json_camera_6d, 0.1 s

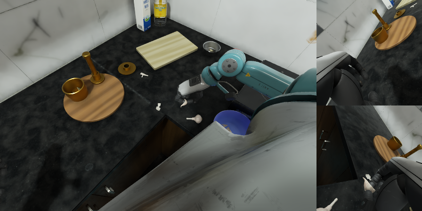R 108 -10 608, 0 54 84, -100 -4 3, 0, tips 17 38 106, 19 50 107, 7 43 69. L -412 206 417, -4 39 92, 18 91 -37, 18, tips 17 -24 106, 17 -70 108, 6 -44 74. Base. Head -37 57. Camera 583, 0 -54 -84
{"right": {"position": [0.108, -0.010, 0.608], "rotation": [-0.048, 0.842, -0.538, -0.999, -0.040, 0.027], "gripper": 0.000, "thumb": [0.017, 0.038, 0.106], "index": [0.019, 0.050, 0.107], "middle": [0.007, 0.043, 0.069]}, "left": {"position": [-0.412, 0.206, 0.417], "rotation": [0.982, -0.156, 0.103, 0.183, 0.909, -0.374], "gripper": 0.018, "thumb": [0.017, -0.024, 0.106], "index": [0.017, -0.070, 0.108], "middle": [0.006, -0.044, 0.074]}, "base": [0.000, 0.000, 0.000], "head": [-0.644, 1.001]}

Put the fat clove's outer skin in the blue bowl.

{"right": {"position": [0.157, 0.012, 0.594], "rotation": [-0.057, 0.842, -0.537, -0.998, -0.038, 0.046], "gripper": 0.000, "thumb": [0.018, 0.039, 0.105], "index": [0.020, 0.048, 0.107], "middle": [0.007, 0.043, 0.068]}, "left": {"position": [-0.412, 0.206, 0.417], "rotation": [0.982, -0.156, 0.104, 0.184, 0.909, -0.374], "gripper": 0.018, "thumb": [0.017, -0.024, 0.107], "index": [0.017, -0.069, 0.107], "middle": [0.006, -0.044, 0.073]}, "base": [0.000, 0.000, 0.000], "head": [-0.644, 1.001]}
